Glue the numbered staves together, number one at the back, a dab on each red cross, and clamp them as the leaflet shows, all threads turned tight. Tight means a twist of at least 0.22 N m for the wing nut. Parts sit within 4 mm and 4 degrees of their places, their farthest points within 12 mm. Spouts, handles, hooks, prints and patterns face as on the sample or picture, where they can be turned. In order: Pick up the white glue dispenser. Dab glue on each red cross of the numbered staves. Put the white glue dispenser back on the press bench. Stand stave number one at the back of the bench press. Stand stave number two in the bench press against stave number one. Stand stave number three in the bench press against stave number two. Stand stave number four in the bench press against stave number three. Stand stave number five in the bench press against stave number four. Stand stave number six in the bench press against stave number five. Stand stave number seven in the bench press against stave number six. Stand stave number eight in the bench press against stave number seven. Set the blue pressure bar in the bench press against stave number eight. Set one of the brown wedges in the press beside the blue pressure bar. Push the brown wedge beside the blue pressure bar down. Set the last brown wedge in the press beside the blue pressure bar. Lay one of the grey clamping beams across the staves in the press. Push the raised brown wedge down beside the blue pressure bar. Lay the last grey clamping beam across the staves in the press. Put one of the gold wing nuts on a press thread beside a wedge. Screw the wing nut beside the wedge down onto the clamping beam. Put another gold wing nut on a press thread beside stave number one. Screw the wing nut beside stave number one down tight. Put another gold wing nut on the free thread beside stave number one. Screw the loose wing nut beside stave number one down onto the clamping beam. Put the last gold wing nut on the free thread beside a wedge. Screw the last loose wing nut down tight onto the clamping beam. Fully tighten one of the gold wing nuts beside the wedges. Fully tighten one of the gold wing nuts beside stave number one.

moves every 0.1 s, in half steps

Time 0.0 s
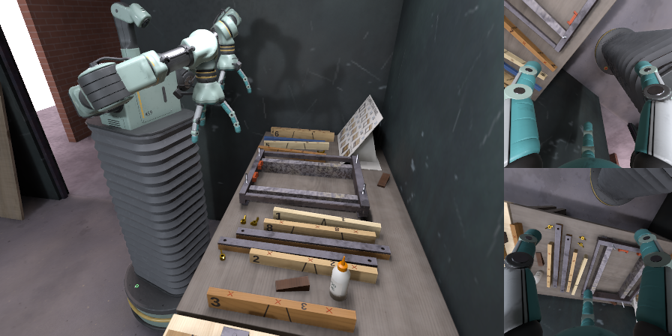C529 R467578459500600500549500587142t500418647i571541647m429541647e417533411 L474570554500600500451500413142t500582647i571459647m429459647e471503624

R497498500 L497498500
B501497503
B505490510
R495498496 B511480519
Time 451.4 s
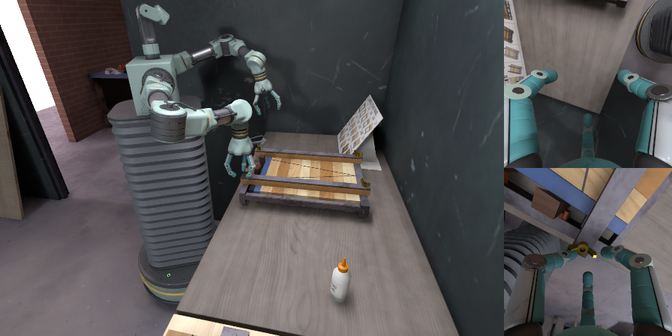C529 R488633486500600500479500402044t500472646i527515646m473515646e442563434 L518606606524597497415519451100t500558647i551471646m450471647e463533664

R539496487500512500500t500495501
R525496469500512500500t500496501
R509498460501510498500t500499501
R489498457500512497500
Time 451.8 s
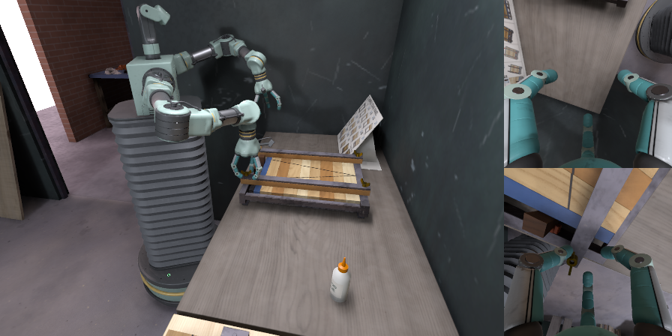C529 R494632482500600500472500404049t500465647i527515646m473515646e442562434 L518607606524597497415519450100t500558647i551471646m450471647e463533664

R471498462498512499500t500503500
R457498478500512500500t500504499
R449498492500512500500t500506498
R449498515500510500500t500506498
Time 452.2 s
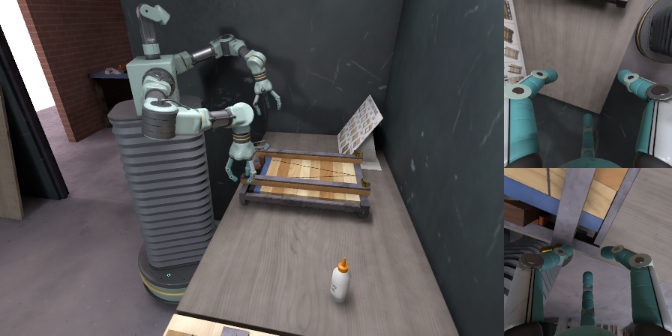C529 R488633477501600500464501407048t500466647i527515646m473515646e435559431 L518606606524597497415519451100t500558647i551471646m450471647e463533664

R456498533499510502500t500506498
R474498546499510502500t500504499
R491498550500510500500t500501500
R511498545500510500500t500498501
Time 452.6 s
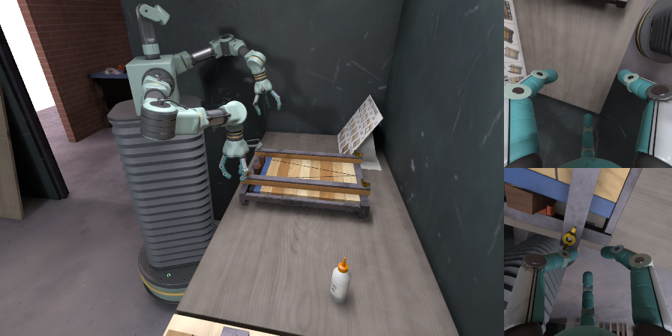C529 R482633483500600500457500410043t500474645i527515646m473515646e436560432 L518606606524597497415519451100t500558647i551471646m450471647e463533664

R527498537500510500500t500496502
R539498518500512500500t500495502
R542498501500512500500t500494502
R534498480500512500500t500495501
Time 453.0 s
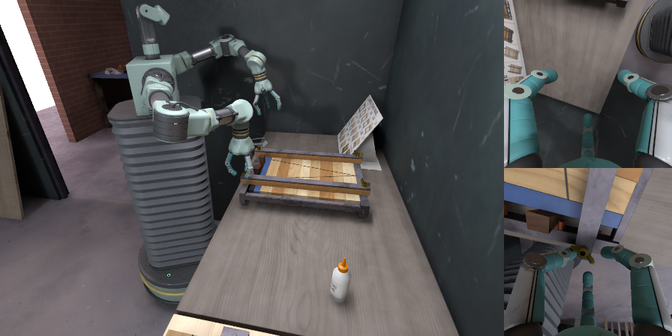C529 R488633487500600500451500413045t500471647i527515646m473515646e443563434 L518607606524597497415519451100t500558647i551471646m450471647e463533664

R522498467500512500500t500496501
R502498457500512500500
R483498458500512500500
R465498470500512500500
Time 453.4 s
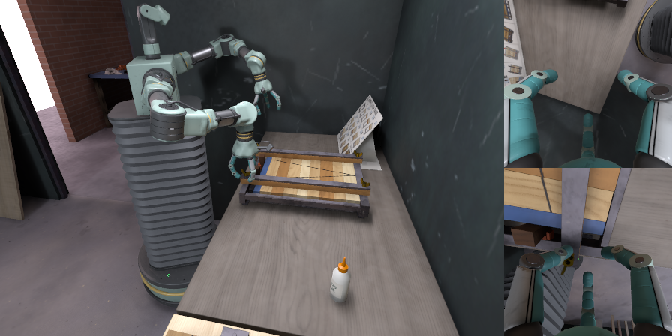C529 R491633480500600500444500417049t500465648i527515646m473515646e439562433 L518607606524597497415519451100t500558647i551471646m450471647e463533664

R455498484500510500500t500503499
R450498503498510499500t500504498
R452498522500510500500t500505498
R463496540500512500500t500505498
